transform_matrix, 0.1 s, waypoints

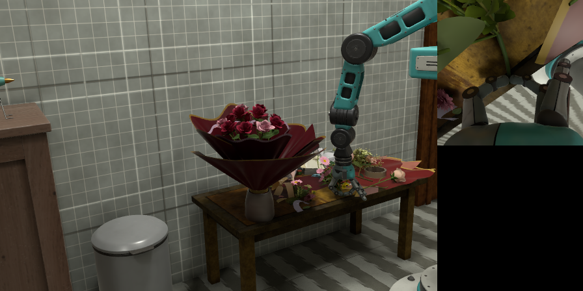R 365 196 10, 1 -4 -100, -63 -78 3, 0, tips 0 -9 108, 19 75 117, 0 6 110, -19 71 120. Camera -714 1235 604, 86 -43 -25, -46 -89 -6
matrix: 0.778 -0.628 0.008 0.365 -0.627 -0.778 -0.045 0.196 0.034 0.030 -0.999 0.010; gripper: 0.000; thumb: 0.000 -0.009 0.108; index: 0.019 0.075 0.117; middle: 0.000 0.006 0.110; ring: -0.019 0.071 0.120

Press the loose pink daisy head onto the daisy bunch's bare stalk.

matrix: 0.771 -0.637 0.009 0.360 -0.636 -0.771 -0.045 0.195 0.036 0.030 -0.999 0.010; thumb: 0.000 -0.003 0.104; index: 0.019 0.075 0.118; middle: 0.000 -0.005 0.103; ring: -0.019 0.075 0.117
